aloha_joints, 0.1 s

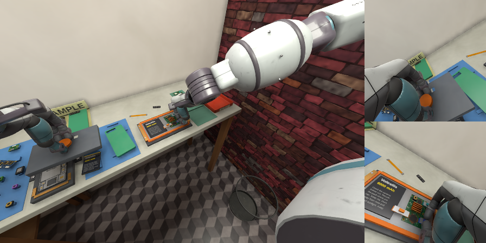R joints -12 118 36 138 50 -61 93, 613 -259 20, 0 0 -100, 99 -12 0, 0, tips 24 45 134, 27 69 136, 8 54 88. L joints 123 57 -78 136 58 -88 77, 630 143 118, 2 -3 -100, -100 0 -2, 27, tips 21 -35 153, 34 -83 155, 9 -83 154. Torso joints 276. Base. Camera 249 -43 428, 60 -38 -70, -53 -85 0
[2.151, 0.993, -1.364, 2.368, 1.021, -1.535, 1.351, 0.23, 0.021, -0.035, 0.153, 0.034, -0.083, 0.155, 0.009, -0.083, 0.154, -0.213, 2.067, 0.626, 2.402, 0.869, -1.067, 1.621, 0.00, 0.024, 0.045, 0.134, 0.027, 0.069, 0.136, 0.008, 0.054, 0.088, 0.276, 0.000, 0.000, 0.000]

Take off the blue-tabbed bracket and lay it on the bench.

[2.152, 0.993, -1.364, 2.369, 1.021, -1.536, 1.351, 0.10, 0.022, -0.045, 0.151, 0.033, -0.077, 0.153, 0.009, -0.078, 0.152, -0.185, 2.064, 0.631, 2.403, 0.904, -1.072, 1.601, 0.00, 0.025, 0.050, 0.132, 0.028, 0.064, 0.134, 0.008, 0.054, 0.085, 0.276, 0.000, 0.000, 0.000]
